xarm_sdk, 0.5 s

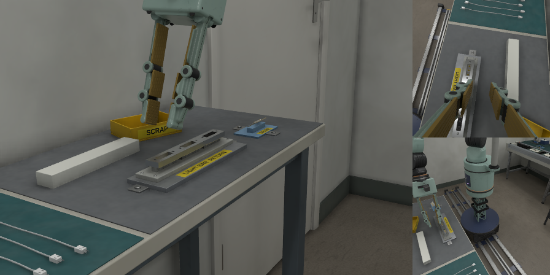R 559 461 889, 2 36 -93, 100 -2 2, 42. Camera 41 1155 1107, 51 -81 -29, -85 -53 -2
arm.set_servo_cartesian([559.3, 460.8, 889.2, 179.1, -20.8, 89.2])
arm.set_gripper_position(202)

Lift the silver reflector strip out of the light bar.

arm.set_servo_cartesian([518.0, 427.9, 886.8, 180.1, -20.2, 89.1])
